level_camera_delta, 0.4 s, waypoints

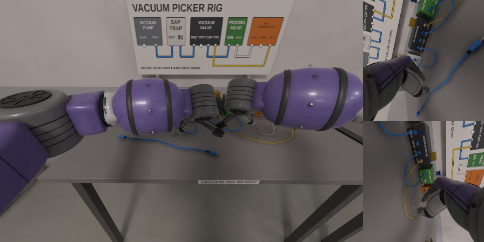R 260 256 410, 70 71 6, -6 -3 100, 9, tips 15 29 125, 15 64 126, 7 43 74, -10 40 66. L -14 288 404, -51 84 17, -28 3 -96, 9, tips 15 -29 125, 16 -64 125, 6 -44 74, -10 -41 66. Base. Head 0 31. Camera 377, 0 52 86, 100 0 0

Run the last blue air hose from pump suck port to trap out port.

R426518511501524501501t500500500i500501500m500500500r500500500 L345491534505480518501t500500500i500500500m500500500r500500500 B500500500
